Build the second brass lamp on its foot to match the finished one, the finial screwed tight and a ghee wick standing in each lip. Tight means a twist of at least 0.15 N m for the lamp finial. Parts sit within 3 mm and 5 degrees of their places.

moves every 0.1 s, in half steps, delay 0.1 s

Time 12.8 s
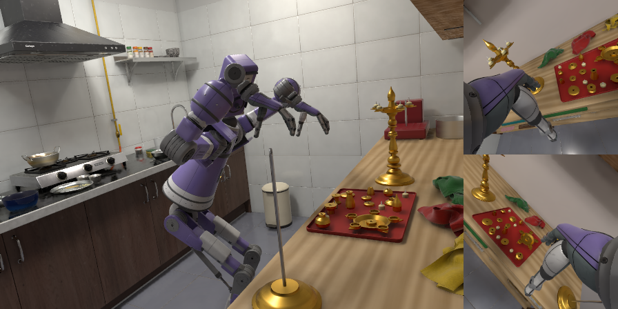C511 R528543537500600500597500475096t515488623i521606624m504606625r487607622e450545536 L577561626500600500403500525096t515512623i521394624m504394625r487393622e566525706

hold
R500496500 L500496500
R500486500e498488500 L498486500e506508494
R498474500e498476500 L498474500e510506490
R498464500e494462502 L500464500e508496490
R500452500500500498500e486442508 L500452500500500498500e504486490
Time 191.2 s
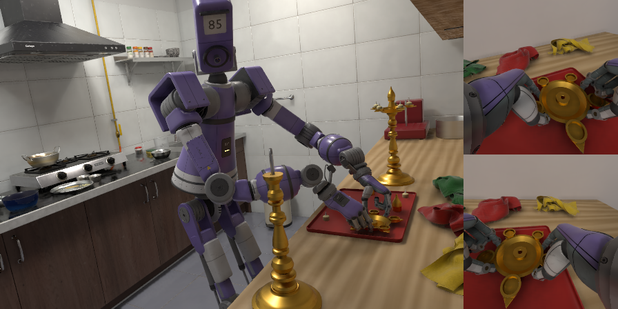C511 R586622517538589525550503413029t513518625i515581625m507543575r490540566e480581523 L605622534472589464417497556023t514480624i515428625m506457567r490459559e574565635

Rt502505500 Lt501493499i501509499m500500497r500499497
Rt502505500i500499500 Lt501494499i501509499m500500497
Rt502506500 Lt501494499i501509498m500499498r500499498
Li501509498
Rt502506499i500499500 Lt501494499i501509498m500499499
Rt502507499 Li501508499r500499500
hold
Ri501499500
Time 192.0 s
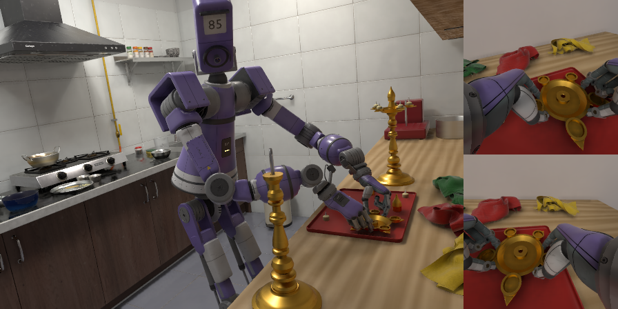C511 R586622517538589525550503413026t512523625i515584625m507543575r490540566e480581523 L605622534472589464417497556016t515475624i515433625m506455563r490457556e574565635

Lt500495500i501508499
Ri501499500
Ri500499500 Lt500494499
Rt503502499i501497500m500500499 Lt500493498i501509498
Rt503507499i501492500m500500498r500500498
Rt503509498i501490500m500500497r500500497
Rm500500497
Ri501491500m500500497r500500497 L496500498
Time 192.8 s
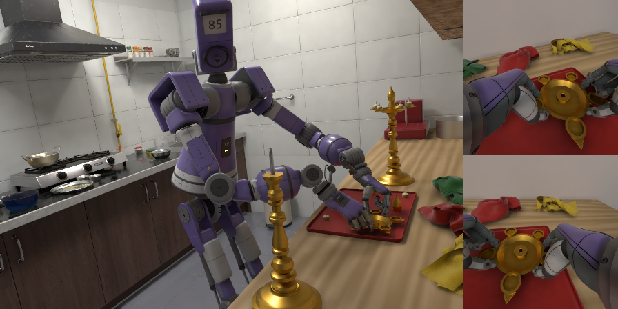C511 R586622516538589525550503413024t513524624i515583625m507543573r490540565e480581523 L605622534472589464417497556013t515473623i515434625m506455563r490457556e574565635

Rm500500497r500500497
Rm500500497
Rm500500497r500500497
hold
Rt503507499i501492499m500500497r500501497
R500498502
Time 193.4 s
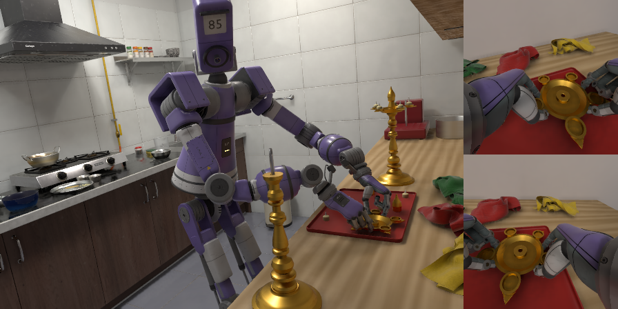C511 R586622516538589525550503413021t513526624i515581625m507543567r490541559e480581523 L605622534472589464417496556013t515472623i515434625m506455563r490457556e574565635

R502490502m500500497r500501498 L496492498
R502478502t503507499i501492500m500501498r500501498 L496480498
R504460502 L498462496
R502448504 L498448496
R502440504 L498438496e518476509
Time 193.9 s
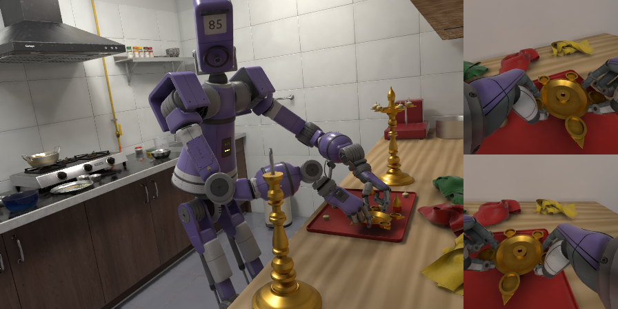C511 R586616516538589525550503413019t513527624i515578625m507544564r490542556e480580522 L605616534472589465417496556013t515472623i515434625m506455563r490457556e576563636

R502432504 L498428496
R504426502t503508499i501492499m500501499r500501500e517484482 L498424496
R504426504e521482483 L500426496
R506422504500502500500e526482489 L502422494498506500500
R508418506500506500500e534480495 L506416492498508500500
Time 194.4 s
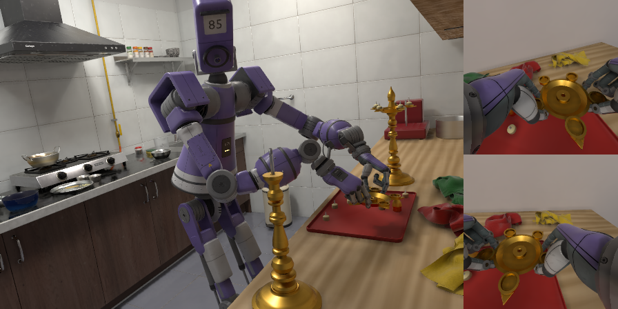C511 R586598516538589525549503413017t513529624i515577625m507545563r490543556e483577518 L606599534472589465418496556012t515472623i515434625m506455563r490457556e580557638

R512410506500510500500e542472493 L512408490500512500500
R514402506502512500500e549458479 L516400490500516500500
R514394508502514498500e553450476 L518392489498518500500
R510396506500514500500t503507499i501492500e551438466 L512392488498516500500
R506394504e546424451 L504392488498512500500
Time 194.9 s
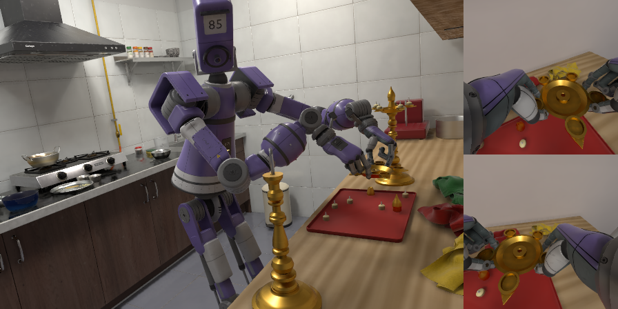C511 R589577517540589521539504408016t513530624i515576625m507545563r490543556e492569515 L610577532468589468424496565012t515472623i515434625m506455563r490457556e586549636

R502396498500504500500e536412441 L496394488
R496394496e528404439 L490392486
R490394494e520400441 L484392486
R482396493e510396442 L476394485498504498500
R476402489e500400448 L469398483
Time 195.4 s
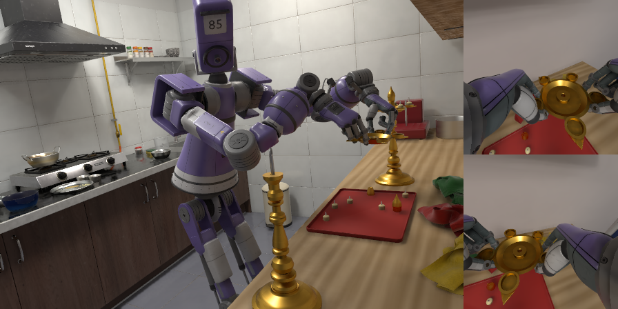C511 R587548515541589519536504407015t512530624i514576625m507545563r490543556e500542498 L608549530467589469426496567012t515472623i515434625m506455563r490457556e591537628

R469402483500492500500e489418458 L459400483498496500500
R463404477500486500500e479436463 L449402482498488500500
R455410473500482500500e463432457 L439408480498486500500
R451414472500482500500e449422450 L435412478500486500500
R449416470500482500500e447428456 L431416478500486498500
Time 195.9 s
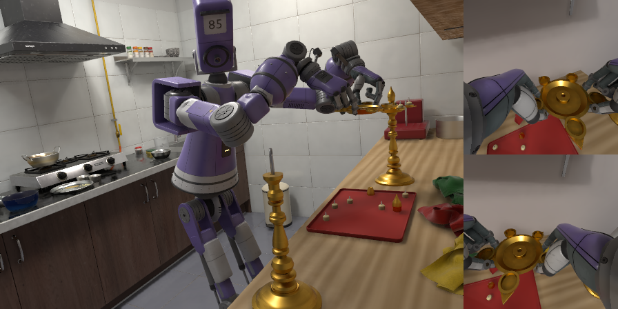C511 R578527509539589523544504410015t512530624i514576625m507545563r490543556e496527489 L598528526469589466420496560012t515472623i515434625m506455563r490457556e593528621

R449418472500482500500t503508498i502491499e445432464 L431416478498486498500
R451422474500484498500e451444472 L435420480498488500500
R459432479500486498500e463460483 L443430482498490500500
R470452485500488500500 L456450487500492498500e495452468
R480464491500492500500 L468460489498494498500e496452486
